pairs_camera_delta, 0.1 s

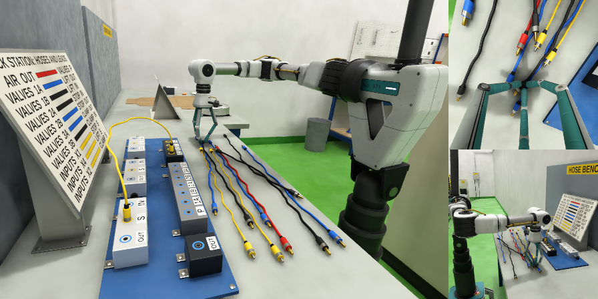R -95 -40 1063, -5 94 35, -97 3 -24, 10, tips 0 -11 199, 10 8 199, -7 7 198. Base. Camera 354, 6 -94 -35

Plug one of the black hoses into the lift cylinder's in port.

position x=-2 y=+5 z=-15 grip=-10 thumb thumb_x=+0 thumb_y=+7 thumb_z=-2 index index_x=-7 index_y=-6 index_z=-3 middle middle_x=+4 middle_y=-5 middle_z=-2 | base forward=+0 left=+0 turn_left=+0.0
